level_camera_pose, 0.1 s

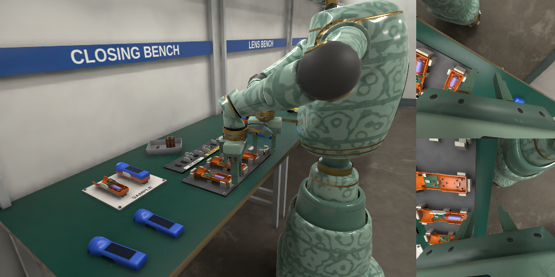R 181 364 827, -1 100 -1, 96 1 -29, 50. L 64 363 647, 1 100 -1, -29 0 -96, 37. Base. Camera 452, -2 35 94, 100 5 0
R545591457499600499596501471050 L516591412501600499471500404037 B500500500

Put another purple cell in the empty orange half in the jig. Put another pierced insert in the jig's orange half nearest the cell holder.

R545591457499600499596500471050 B496475519
